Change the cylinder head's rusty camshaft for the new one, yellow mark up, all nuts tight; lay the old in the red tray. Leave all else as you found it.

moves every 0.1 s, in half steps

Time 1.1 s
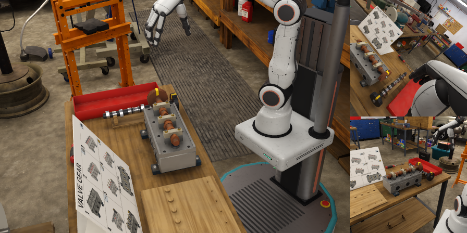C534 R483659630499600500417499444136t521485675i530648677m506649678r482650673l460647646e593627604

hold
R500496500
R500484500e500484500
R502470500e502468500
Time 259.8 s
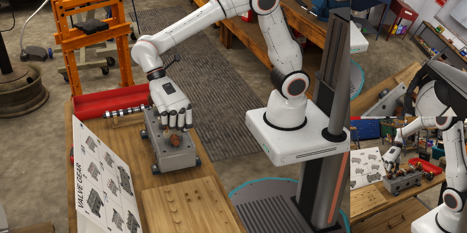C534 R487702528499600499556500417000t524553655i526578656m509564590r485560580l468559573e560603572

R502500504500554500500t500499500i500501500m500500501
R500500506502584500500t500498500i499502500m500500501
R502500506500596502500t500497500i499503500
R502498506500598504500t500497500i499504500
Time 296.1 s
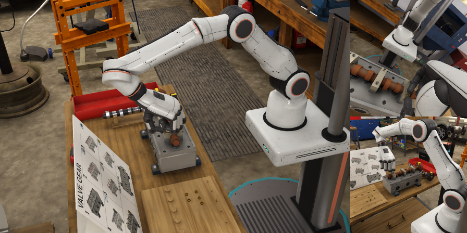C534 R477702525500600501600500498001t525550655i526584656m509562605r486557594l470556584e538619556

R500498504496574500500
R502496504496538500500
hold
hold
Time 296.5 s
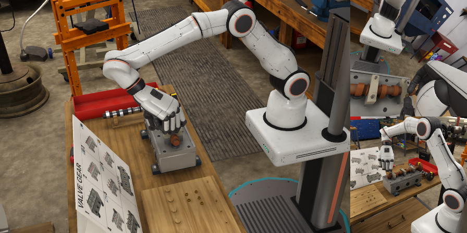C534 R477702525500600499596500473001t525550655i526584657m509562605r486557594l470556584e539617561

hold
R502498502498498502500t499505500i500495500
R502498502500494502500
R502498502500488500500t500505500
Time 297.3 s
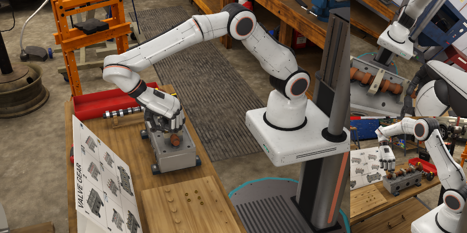C534 R478702525499600498600501505000t525553655i526578657m509562605r486557594l470556584e539618558

R502500504502416500500m500500496r500500496l501500497
R502500502502406500500r500500496
R504500502504400500500t501505498i501495498m500500496r500501496l500501497
R504500502504396500500m500500496l500501497
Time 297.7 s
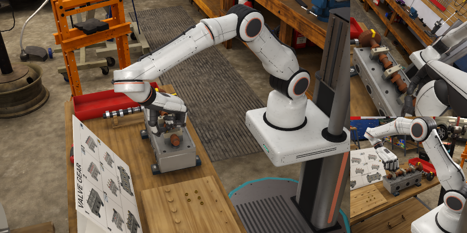C534 R478702525500600498571501570000t524554654i526579656m509562600r486557589l470556580e543617551

R502500502504396500500t501506498i501494498m500500496r499501497l500501497
R502500504502398500500m500500496r499501497l500501497
R502500504502396502500t501507497i501493497r499501497
R502500504502400502500i501492497m500501497r500501497l500501498
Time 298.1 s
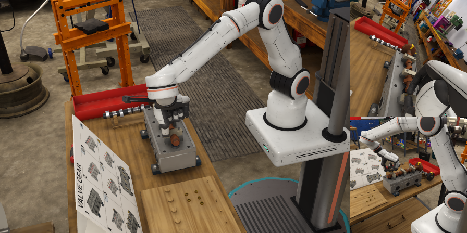C534 R478702526501600499502501600000t524554655i526579656m509562596r486559585l469558577e558608553

R502500502502402500500t502508496m500501497r500501497l501500498
R500500502500404500500
R500500502500408502500t502510496i502491496m500500498r500501497l501500498
R500500502500412502500
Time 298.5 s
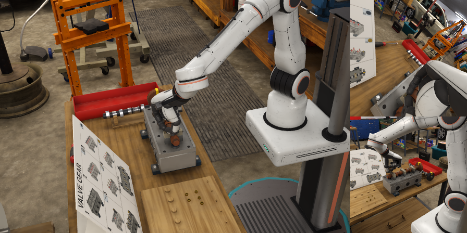C534 R478702527501600500435501576000t524554655i526579657m510563593r486559582l470558575e574600564

R500500502498414502500t503511495i502490495m500501497r500501497l500501498
R498500502498416502500
R498500502498420502500
R498500502498426502500m500500499r499501499l500501499
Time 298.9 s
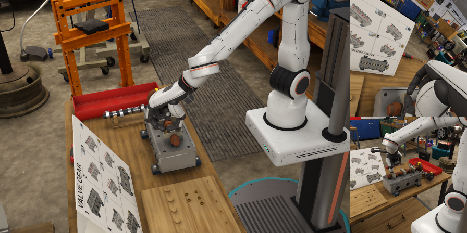C534 R477702527501600501403501524000t524554655i526578657m510564590r486560580l469559573e588597575

R498500502498434502500
R498500500498442502500
R498500500498452502500
R500500500498460500500
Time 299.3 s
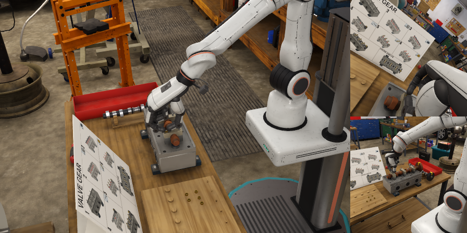C534 R477702527501600501402501482000t524554655i526578657m510564590r485560580l468560573e593597579

R500500500498464500500
R500502500498464502500
R500502500500466502500
R500500500500466500500
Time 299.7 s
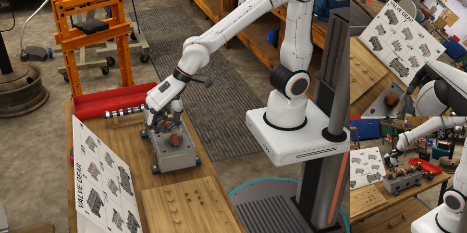C534 R477702527500600501410500456000t524554655i526578657m510564590r485560580l468560573e593597579

R500500500498466498500
R500500500498464500500
R500500500500460500500
R500500500500456500500
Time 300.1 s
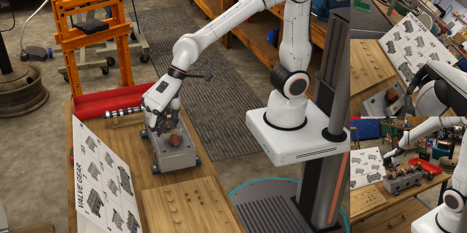C534 R476702527499600501427501432000t524554655i526578657m510564590r485560580l468560573e589597578

R500502500498452498500
R500500500498446498500
R500502500498438500500
R502502500498430500500
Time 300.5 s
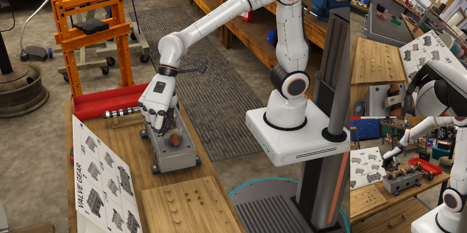C534 R476702526498600500463499407000t524554655i526578657m510564590r485560580l468560573e580598576

R502502500500420498500
R502502498500414496500t503512494i502491496r500501499
R502502498500412496500
R502502500502410496500
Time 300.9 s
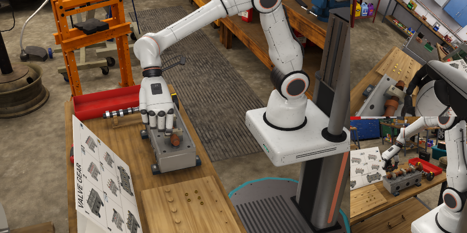C534 R476701525497600499527500404000t524554655i527578657m510564590r486561579l468560572e562603574

R504504500502416496500
R504504500502452496500
R502504502502484496500
hold
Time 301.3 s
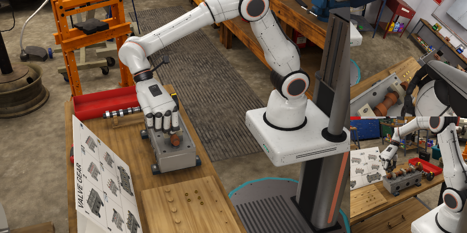C534 R476701525499600498556499417000t524554655i527578657m510564590r486561579l468560572e551608570

hold
R502498502500500500500
hold
hold
hold
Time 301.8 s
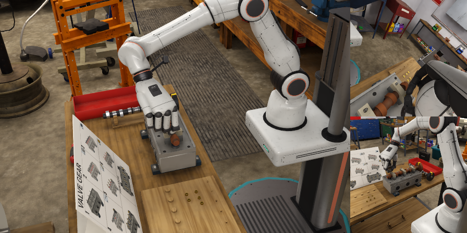C534 R476701525499600498556499417000t525554655i527578657m510564590r486561579l468560572e551608570

R502502502502510500500t502510494i500493496
R502502502502524500500t501504498i500497499
R502502504502552500500t500499500i500501500
R502502504502580500500t500499500
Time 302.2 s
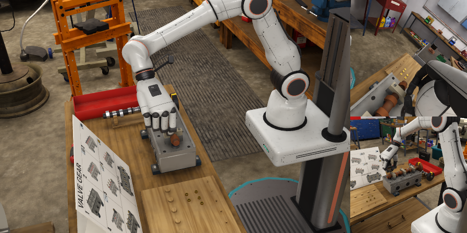C534 R476702525500600500537500407000t525554655i527578657m510564590r486561579l468560572e555605572

R504500506500592502500t500498500i500503500
R504498506498594504500t500497500i500503500
R504496506500588504500t500495500i500505500
R504496504500580504500i500503500
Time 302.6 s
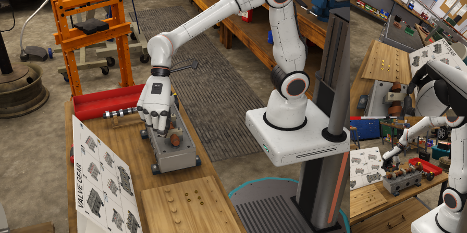C534 R476702526501600500478501402000t524551655i527581657m510564590r486561579l468560572e574599576

R502496502500568504500t500499500i499502500m500499506r500499502l500500503
R502496502500560504500m499499508r500497509l501497507
R502496502500554504500m499499508r500498506l502495507
R504498502502548504500m499500508r500496506l501497507
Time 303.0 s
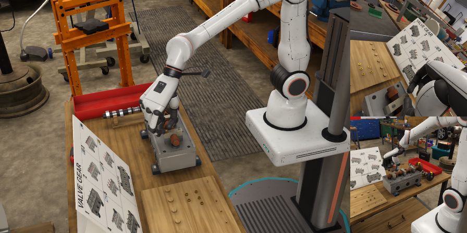C534 R476702526501600500430501429003t524549655i526584657m509563597r486558586l469557578e587597577

R502498502502542504500m500499507r500497505l500500504
R502498502502538504500m500499505l500501504
R502498502502536502500m500500503r500500503
R502498500502536502500m500500502r500501502
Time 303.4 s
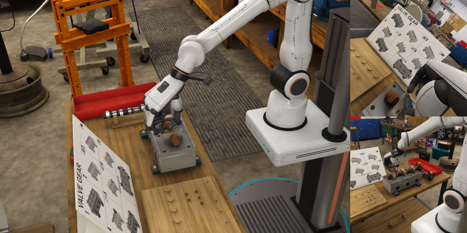C534 R477702527501600500412501453002t524549655i526584657m509561604r486556591l469556583e592597578

R502498500502534502500r500501502l501499501
R502496502500534502500r500501502
R500496502500536502500
R500498502502540500500
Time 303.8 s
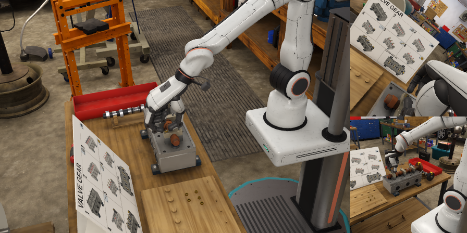C534 R477702527501600499402500478002t524549655i526584657m509561605r486557593l470555584e594597579

R502498502502544500500
R502498500502548502500
R502498500502558502500
R502498500502570500500
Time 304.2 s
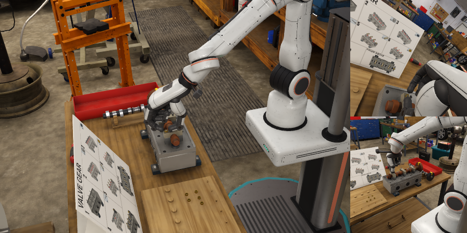C534 R477702527501600499401501516002t524549655i526584657m509561605r486557593l470555584e591597578

R502500500504578500500
R504502498504584500500
R504502496502588500500
R504500498502590498500
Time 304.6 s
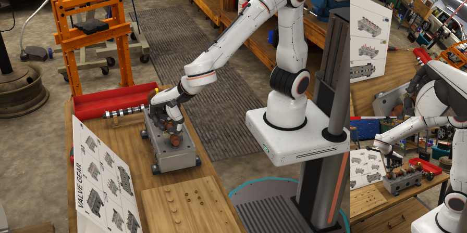C534 R478702527500600499429501571002t524549655i526584657m509561605r486557593l470555584e579599568

R502500498502592498500
R500502498502594498500
R500502498502600496500
R500500498500604496500
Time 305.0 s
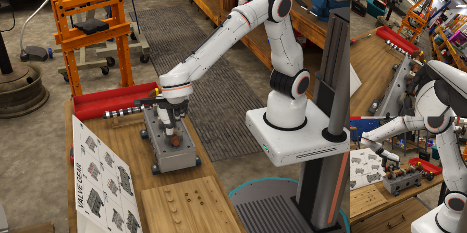C534 R478702526500600499495501600002t524549655i526584657m509561605r486557593l470555584e562606555

R498500500500604498500
R498500500500606498500
R500500500500606498500
R500500502498606498500
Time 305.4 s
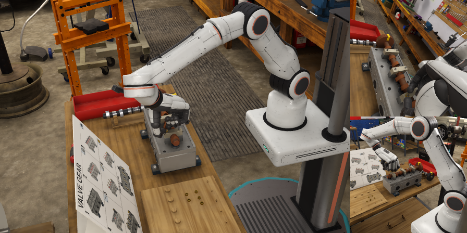C534 R478702525499600500567501574002t524549655i526584657m509561605r486557593l470555584e546616550

R498500502498604498500
R498498502498600498500
R498498504498596500500
R500500504496592500500
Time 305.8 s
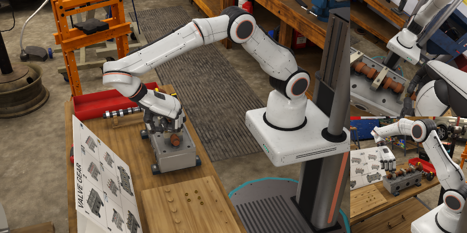C534 R477702525500600501600500507002t524549655i526584657m509561605r486557593l470555584e538619556

R500498504496572500500
R500496504496538502500
hold
hold
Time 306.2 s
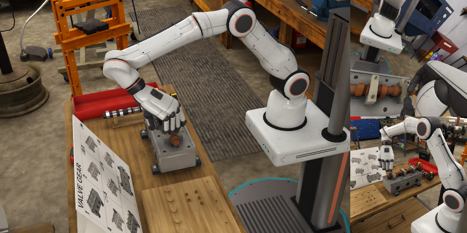C534 R477702525500600500596500473002t524549655i526584657m509561605r486557593l470555584e539617561

hold
R502498502498496500500t500505500i500495500
R502498502500494500500
R502498502500488500500t500505500i500495500
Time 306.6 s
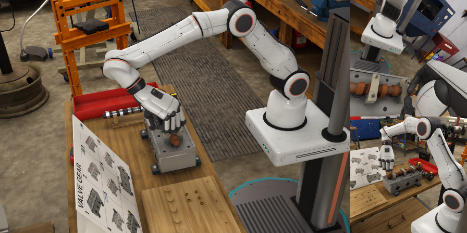C534 R477702525499600499597500475000t524553655i526581657m509561605r486557593l470555584e539617561

R502500500500480500500t500504500i501495500
R502500500500468500500t500499500i501494500
R504500500500456500500t500501498i500497498
R504500502502436500500t500503498i500496497m500501498r500501498l500500498
